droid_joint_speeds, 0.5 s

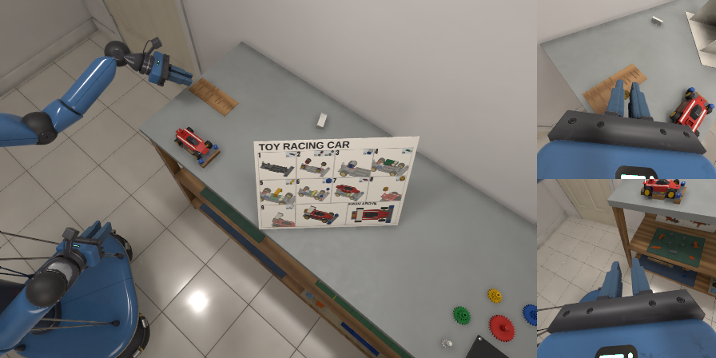R joints -8 -14 138 40 -84 139, 397 -24 100, 41 71 -58, 86 -50 1, 20. L joints 24 37 71 38 -67 135, 766 383 116, 78 -28 -56, -33 -94 0, 14. Torso joints 557. Base. Camera 737 -466 1002, 14 40 -90, 93 -37 -2

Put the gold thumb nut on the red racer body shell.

[-0.01, -0.02, 0.02, -0.01, 0.01, 0.01, 0.78, 0.01, -0.02, 0.04, 0.01, -0.02, 0.01, 1.00, 0.000, -0.022, 0.006, 0.022]
